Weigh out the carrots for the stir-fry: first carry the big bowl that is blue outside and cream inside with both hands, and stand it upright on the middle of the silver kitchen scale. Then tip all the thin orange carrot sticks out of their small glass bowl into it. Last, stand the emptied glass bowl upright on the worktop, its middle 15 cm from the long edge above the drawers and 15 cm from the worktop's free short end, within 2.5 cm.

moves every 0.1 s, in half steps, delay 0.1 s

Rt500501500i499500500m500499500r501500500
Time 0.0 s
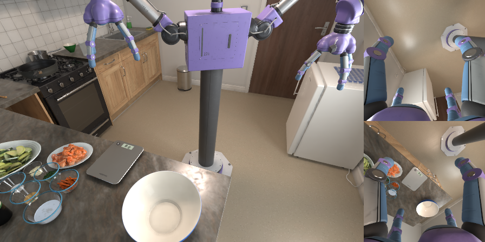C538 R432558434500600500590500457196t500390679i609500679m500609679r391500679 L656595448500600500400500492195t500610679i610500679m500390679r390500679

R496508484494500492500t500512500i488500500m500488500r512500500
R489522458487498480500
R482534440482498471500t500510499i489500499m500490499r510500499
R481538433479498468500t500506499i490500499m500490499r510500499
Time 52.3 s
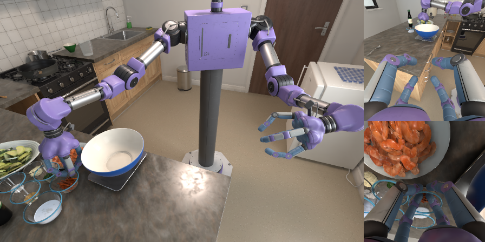C538 R378657372497599487572493431016t500483679i519500679m500518679r482500679 L573621374406534502478433571061t500540679i540501678m500460679r460500678

Rt500505500i495500500m500494500r506500500
Rt500505500i494500500m500494499r507500499
Rt500500499i494500500m500498499r508499499
R502492499i499500499r508499498
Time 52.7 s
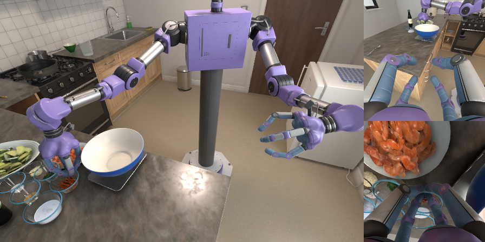C538 R378656372497599487572493431007t500486680i515500680m500513680r486501681 L573621374406534502478433571061t500540679i540501678m500460679r460500678

R501474497t500511494i486501491m500485491r515499490
R501452493t500521489i474501482m500472483r526499481
R500434491t500526484i466501475m500464474r534499473
R503428492498500505500r535498473
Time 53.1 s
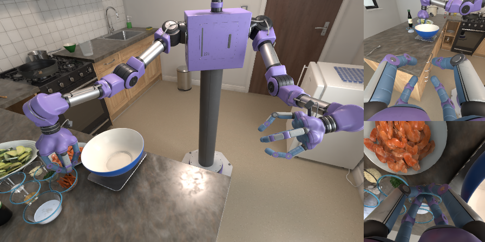C538 R378650371497599487572493431003t500489678i512499678m500512679r489502679 L573621374406534502478433571061t500540679i540501678m500460679r460500678

R506430495495500516500i469501477m500465473
R512438498493500526500t500522485
R522444504491498530500
R533448512490498532500
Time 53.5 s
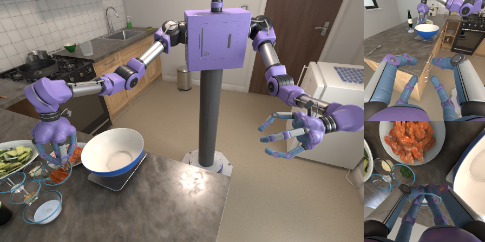C538 R379635370483597483573501432003t500489678i511499678m500511679r489502679 L573621374406534502478433571061t500540679i540501678m500460679r460500678

R543450522489496531500
R548454527490496528500
R531470520495498516500
hold
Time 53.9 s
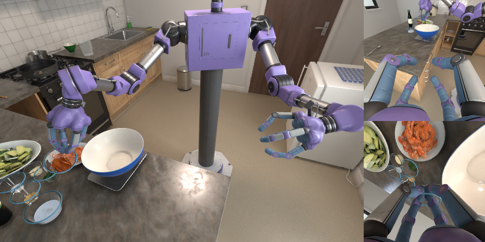C538 R387625374463589475573511433002t500489678i511499678m500511679r489502679 L573621374406534502478433571061t500540679i540501678m500460679r460500678

Ri470502478m500465473
hold
hold
R530484523495498512500
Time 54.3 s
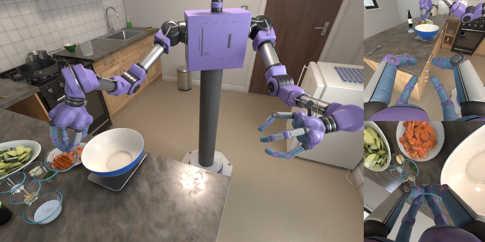C538 R388625374463589475573512433002t500489678i511499678m500511679r489502679 L574621374406534502478433571061t500540679i540501678m500460679r460500678

R558470546492494523500
R573476561493492526500
R572494559500494525500 L500500500
R570512556506494528500
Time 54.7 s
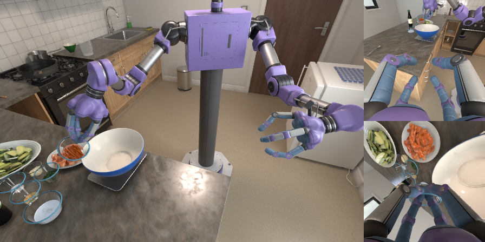C538 R399620384451582470573520435002t500489678i511499678m500511679r489502679 L573621374406534502478433571061t500540679i540501678m500460679r460500678

R566518553511494530500
R549520542517498532500t499522486i471503479m500464472r535497473
R535514527521502532500
R525506514525504530500
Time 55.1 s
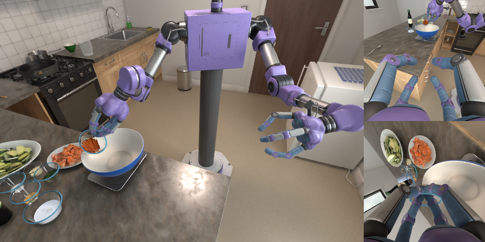C538 R410623394435571474569541440002t500489678i511499678m500511679r490502679 L573621374406534502478433571061t500540679i540501678m500460679r460500678

R519500506526506527500
R514496504527508526500
R510494506527508526500
R510490506527508526500
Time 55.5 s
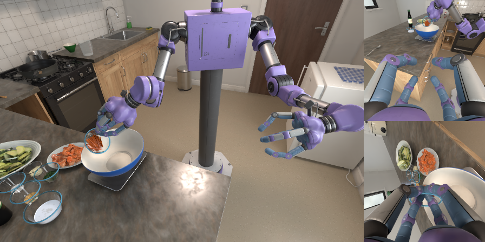C538 R413623396421561490556564448002t500489678i511499678m500511679r490502679 L573621374406534502478433571061t500540679i540501678m500460679r460500678

R512488505527508526500
R515486503527508526500
R517488502527508526500t499521486m499463471r535496472
R520488499526506527500
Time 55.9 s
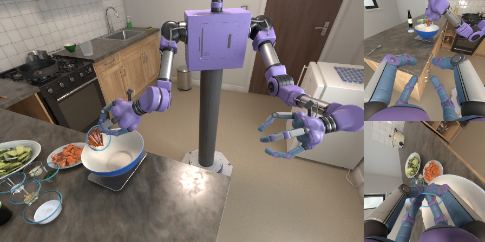C538 R416620397411546506540583461002t500489678i511499678m500511679r490502679 L573621374406534502478433571061t500540679i540501678m500460679r460500678

R521486498526506527500
R523486497526506527500
R525486496524506528500t499521486i471504480m500466475
R525486496524506528500
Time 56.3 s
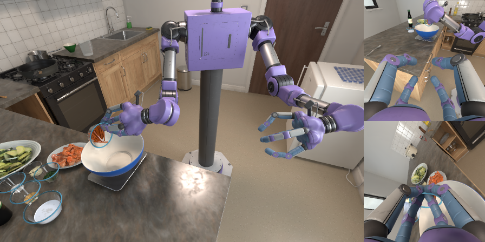C538 R420616397405526517522595477002t500489678i511499678m500511679r490502679 L573621374406534502478433571061t500540679i540501678m500460679r460500678

R525484496526506527500
R526486493526506527500
R528486492524504528500
R528486492524504528500
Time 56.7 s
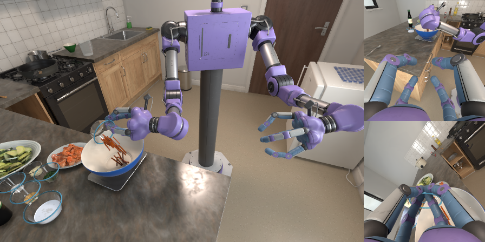C538 R426612396403503524502600494002t500489678i511499678m500511679r490502679 L573621374406534502478433571061t500540679i540501678m500460679r460500678

R528486492522504529500t499521486r535495472
R527486490523502531500
R526488489522502529500t499521486
R517492493514502518500t499521486
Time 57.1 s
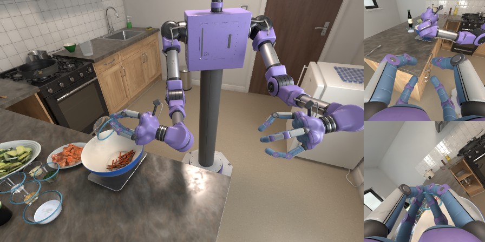C538 R432608394406478525481597512002t500489678i511499678m500511679r490502679 L573621374406534502478433571061t500540679i540501678m500460679r460500678

R505496497505500506500t499521486
Rt499522485i471504479r533498474
Rt499522485
Rt499521485
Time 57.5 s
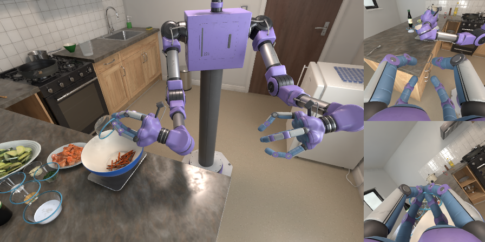C538 R433608393407473524476596516002t500489678i511499678m500511679r490502679 L573621374406534502478433571061t500540679i540501678m500460679r460500678

R500500500t499521485
Rt499521486
hold
hold
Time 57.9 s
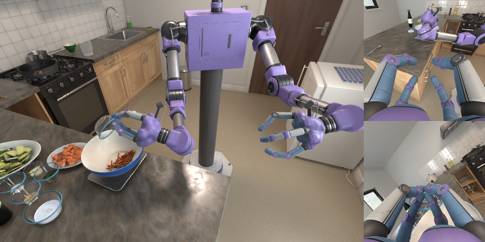C538 R433608393407473524476596516002t500489678i511499678m500511679r490502679 L573621374406534502478433571061t500540679i540501678m500460679r460500678

hold
hold
hold
hold
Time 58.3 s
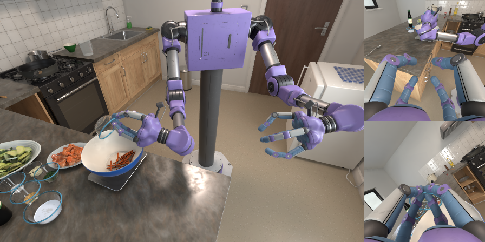C538 R433608393407473524476596516002t500489678i511499678m500511679r490502679 L573621374406534502478433571061t500540679i540501678m500460679r460500678

hold
hold
hold
hold
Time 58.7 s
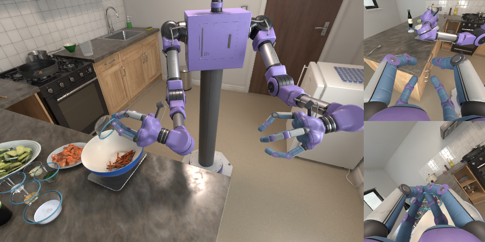C538 R433608393407473524476596516002t500489678i511499678m500511679r490502679 L573621374406534502478433571061t500540679i540501678m500460679r460500678

hold
Rt499521486
Rt499521486
Rt499521486
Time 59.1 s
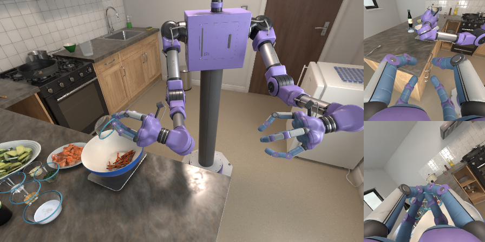C538 R433608393407473524476596516002t500489678i511499678m500511679r490502679 L573621374406534502478433571061t500540679i540501678m500460679r460500678

Rt499521486
Rt499521486
Rt499521486
Rt499521486
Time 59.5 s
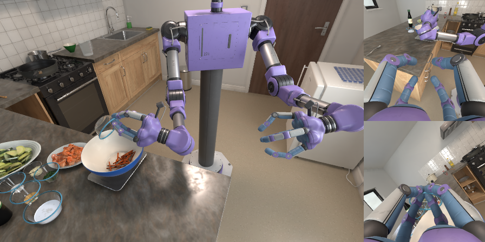C538 R433608393407473524476596516002t500489678i511499678m500511679r490502679 L573621374406534502478433571061t500540679i540501678m500460679r460500678

Rt499521486
Rt499521486
Rt499521486
Rt499521486
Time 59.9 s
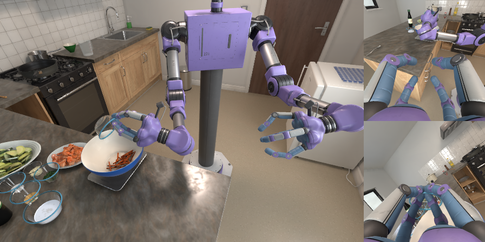C538 R433608393407473524476596516002t500489678i511499678m500511679r490502679 L573621374406534502478433571061t500540679i540501678m500460679r460500678

Rt499521486
Rt499521486
Rt499521486
R504500498498500496500t499521486
R514498488493498486500t499521486
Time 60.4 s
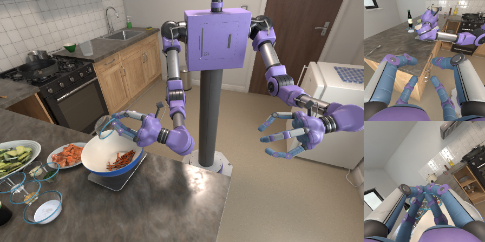C538 R433608393407473524476596516002t500489678i511499678m500511679r490502679 L573621374406534502478433571061t500540679i540501678m500460679r460500678

R524496476486494473500t499521486
R528494472485494467500t499521486
R531496473485494467500t499521486
R531496473485492467500t499521486
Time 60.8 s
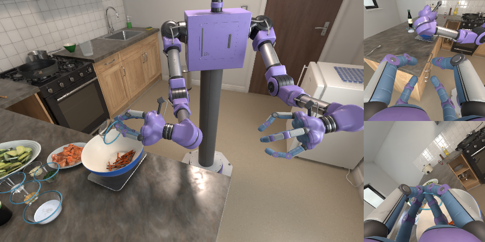C538 R438608389403493522495600507002t500489678i511499678m500511679r490502679 L573621374406534502478433571061t500540679i540501678m500460679r460500678

R531498473485492467500t499521486
R531498473485492467500t499521486
R532500474487494466500t498521486
R534500475485494467500t498521486
